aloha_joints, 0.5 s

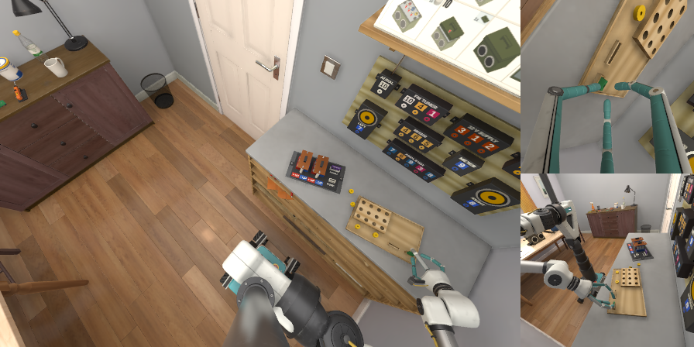R joints 76 100 -103 124 57 -28 30, 506 -478 65, 61 16 -78, 77 13 63, 33, tips 0 -22 199, 20 12 199, -20 12 200. Torso joints 363. Base. Camera 45 26 1045, 31 26 -91, 63 -77 -1
[1.329, 1.738, -1.805, 2.168, 0.994, -0.486, 0.525, 0.19, 0.000, -0.022, 0.199, 0.020, 0.012, 0.199, -0.020, 0.012, 0.200, 0.363, 0.000, 0.000, 0.000]

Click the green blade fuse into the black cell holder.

[1.404, 1.491, -1.585, 2.022, 1.380, -1.143, 0.396, 0.12, 0.000, -0.017, 0.199, 0.013, 0.007, 0.198, -0.013, 0.008, 0.199, 0.363, 0.000, 0.000, 0.000]
